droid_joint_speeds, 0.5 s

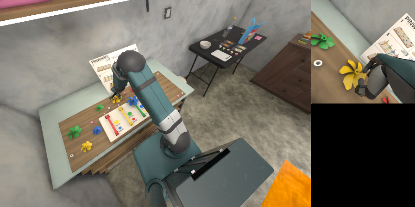R joints -14 42 105 -4 0, 630 154 40, -1 0 -100, 97 24 -1, 10, tips 17 29 107, 17 65 108, 6 43 74. Torso joints 613. Base. Camera 2 139 752, 48 -27 -84, -49 -87 0

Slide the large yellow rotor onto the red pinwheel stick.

[-0.01, 0.07, -0.10, 0.04, 0.00, 0.90, 0.000, 0.000, 0.000, 0.000, 0.000, 0.000, 0.000, 0.000, 0.000, 0.000, 0.000, 0.000, 0.000]
